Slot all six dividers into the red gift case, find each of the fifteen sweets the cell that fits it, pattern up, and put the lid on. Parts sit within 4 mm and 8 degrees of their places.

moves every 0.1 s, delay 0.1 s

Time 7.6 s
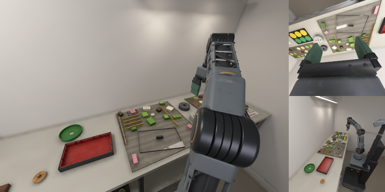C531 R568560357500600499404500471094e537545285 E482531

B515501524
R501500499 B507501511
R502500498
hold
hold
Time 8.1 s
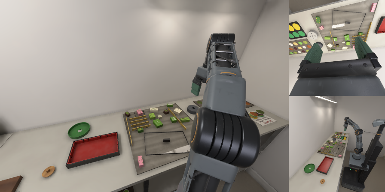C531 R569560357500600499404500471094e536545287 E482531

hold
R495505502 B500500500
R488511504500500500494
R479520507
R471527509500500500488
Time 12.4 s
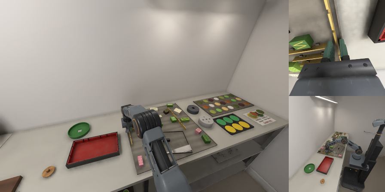C531 R471668399500600500404500474018e501579329 E482531

R500503500
hold
R500500500500500500482
hold
hold
hold
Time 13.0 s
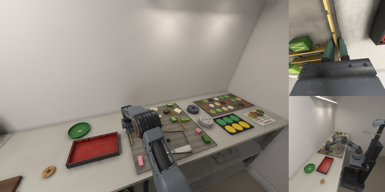C531 R471669399500600500404500474013e501580329 E482531

hold
hold
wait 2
R500491500
R499482499
R495472497500501500500
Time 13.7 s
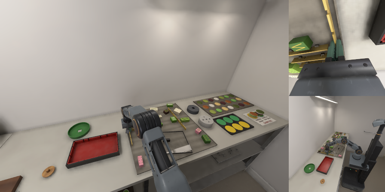C531 R471668399500600500404500474002e501579329 E482531

R488468494500504500500
R473475486500518500500
R458487477500534500500
R448496472500544500500
R446499472501547500500
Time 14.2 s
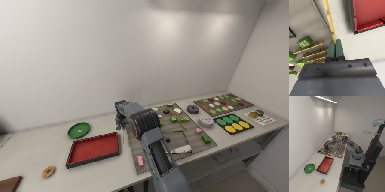C531 R460656394500600500400500499002e497574324 E482531

R446500472501548500500
R446500472500548500500
R447500472500548500500
R448501473500546500500
R454503475500541500500
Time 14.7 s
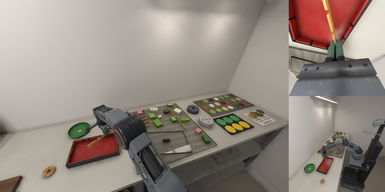C531 R432655380502600501433501574002e484579318 E482531

R462505480500533500500
R475508487500520500500
R487511494
R496508498
R499503500500500501500
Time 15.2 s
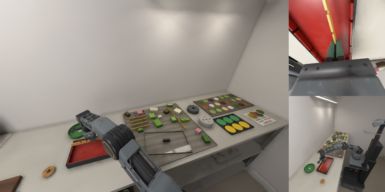C531 R415659371503600500474501597002e475588316 E482531

R500500500
hold
hold
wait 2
R501502502500501500500
R501504503
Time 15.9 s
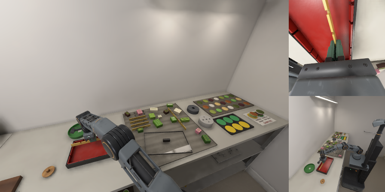C531 R415660371502600500474500597002e475588316 E482531

R500505503
R500505501
R500504500
R499503499
R499502499
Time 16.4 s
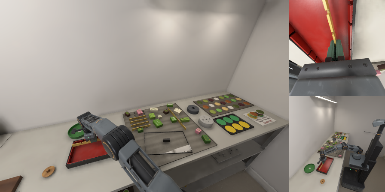C531 R415662372502600500475500597002e474590316 E482531

R499502499500500501500
R500503500499500502500
R501503501
R501505501
R501506500
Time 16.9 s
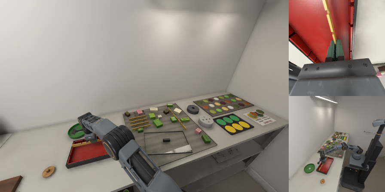C531 R415663372500600499475501597002e474590317 E482531

R500507500
R500507500
R500507500
R500507500
R500507500
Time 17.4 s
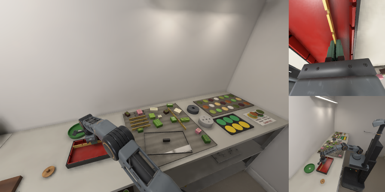C531 R415667372500600499475501597002e474591317 E482531

R500506500
hold
hold
R500501500
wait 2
R500501500500500501510
hold
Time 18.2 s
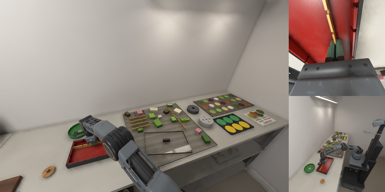C531 R415669372500600499475501597002e474592317 E482531

hold
hold
hold
hold
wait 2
R500491500
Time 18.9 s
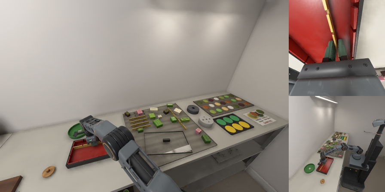C531 R415669372500600499475500597012e474592317 E482531

R502482500
R510474503500502500500
R522475506500504499503
R540482512500509500500
R556492515500514500500
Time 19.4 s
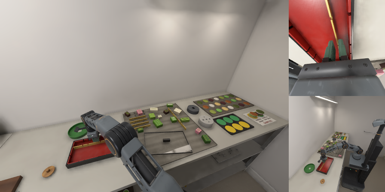C531 R421659373500600500479500598013e477585316 E482531

R564498517500517500500
R565499518500517500500
R565499518500518500500
R565499518500518499504
R565499518500518499500
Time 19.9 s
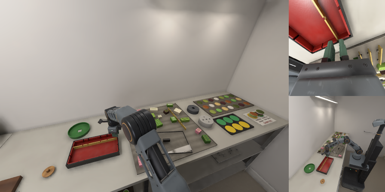C531 R454658382499600500509500600019e494570318 E482531

R565499518500518499500
R566499518500518500500
R565499518500518500503
R564499518500518499500
R564498518500517499500
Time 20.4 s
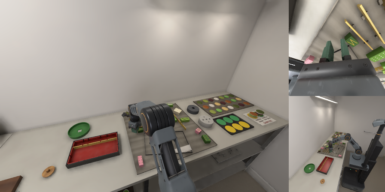C531 R488658390499600500541500591022e509565320 E482531

R565499518500517500500
R565499518500518500503
R565499518500518499500
R565499518500518499500
R565499519500518500500
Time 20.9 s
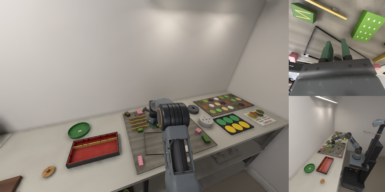C531 R522657398500600500567500574025e523565323 E482531

R565499518500518500503
R565498518500517499500
R565499518500517499500
R564499518500518499500
R563499518500518500503
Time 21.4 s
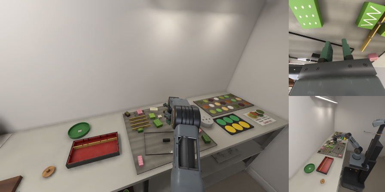C531 R556656407500600500587501549028e538573329 E482531

R555500516500515500500
R546502513500512500500
R531506509501507499500
R517509505501503499500
R506507502
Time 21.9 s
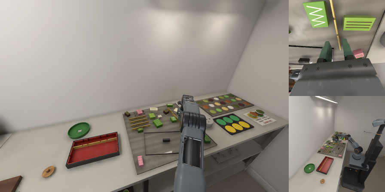C531 R580658413500600500596500529031e551586335 E482531

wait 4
R500500500
hold
hold
R500507498500500500490
R499515496500500500486
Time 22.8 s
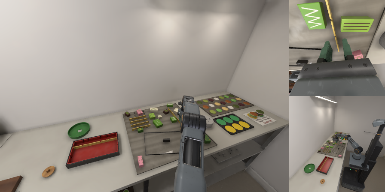C531 R580659413500600500596500529031e552588336 E482531

R499518496
R500517497
R500515499
R500512500
R500507500
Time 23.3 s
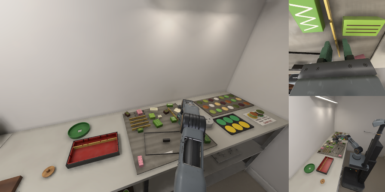C531 R580667411500600500596500529029e552589336 E482531

hold
R500500500
R500499500500500500482
hold
R500500500
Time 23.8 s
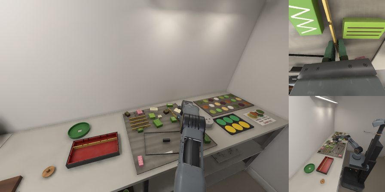C531 R580669411500600500596500529009e552590336 E482531

hold
hold
hold
R500492500
R499483500
R495472498
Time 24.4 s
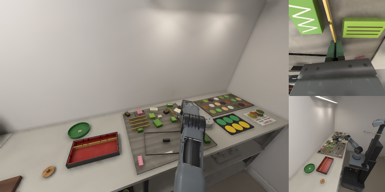C531 R580667411500600500596500529003e552590336 E482531

R488468495500499500500
R471475489500493500500
R453486483500486500500
R442495478500482500500
R439498476500480500500
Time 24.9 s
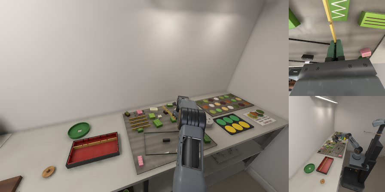C531 R566656406500600501591500541003e546577331 E482531

R439500476500480501500
R439501477500480501500
R439501477500480501500
R439500477499479501500
R439499477499479501500
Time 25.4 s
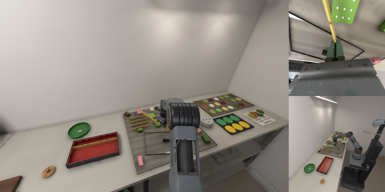C531 R534656395499600501570500571003e531564322 E482531

R439500477500480500500
R439500477500480500500
R438500476500480501500
R439500477500479501500
R439500477500479501500
